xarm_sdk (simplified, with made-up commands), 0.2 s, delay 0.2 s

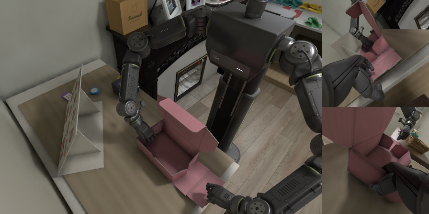R 482 -114 30, -22 -8 -97, -3 100 -7, 4, tips 14 32 104, 20 48 105, 3 49 104, -10 48 102, -23 48 92. L 497 273 58, 1 -20 -98, -4 98 -20, 24, tips 13 -14 91, 13 -65 91, 5 -37 62, -8 -34 55, -18 -33 50. Base. Camera 824 305 824, -48 -49 -73, -73 69 2
right.set_servo_cartesian([482.4, -114.2, 30.1, -175.9, -13.0, -179.0])
right.set_gripper_position(40)
right.move_thumb(14.3, 31.9, 103.7)
right.move_index(19.7, 48.2, 104.7)
right.move_middle(3.2, 48.5, 104.2)
right.move_ring(-10.3, 48.0, 101.8)
right.move_little(-22.6, 48.0, 91.5)
left.set_servo_cartesian([497.1, 273.3, 58.3, -168.5, 0.2, -177.5])
left.set_gripper_position(251)
left.move_thumb(13.1, -14.3, 90.6)
left.move_index(13.3, -64.9, 91.1)
left.move_middle(4.9, -36.6, 61.9)
left.move_ring(-8.3, -33.6, 55.3)
left.move_little(-18.1, -32.9, 49.9)
base.move(0.0, 0.0, 0.0)

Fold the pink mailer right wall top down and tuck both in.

right.set_servo_cartesian([483.5, -115.0, 26.8, -175.8, -13.6, -178.4])
right.set_gripper_position(0)
right.move_thumb(15.5, 58.0, 90.6)
right.move_index(17.1, 34.3, 98.7)
right.move_middle(3.6, 42.8, 101.5)
right.move_ring(-10.0, 45.3, 100.8)
right.move_little(-22.6, 48.4, 91.5)
left.set_servo_cartesian([497.6, 271.8, 45.1, -169.9, 0.3, -177.7])
left.set_gripper_position(260)
left.move_thumb(13.1, -13.4, 90.7)
left.move_index(13.3, -65.9, 91.2)
left.move_middle(5.7, -36.6, 62.3)
left.move_ring(-8.3, -33.5, 55.5)
left.move_little(-17.3, -32.9, 50.2)
base.move(0.0, 0.1, 0.0)
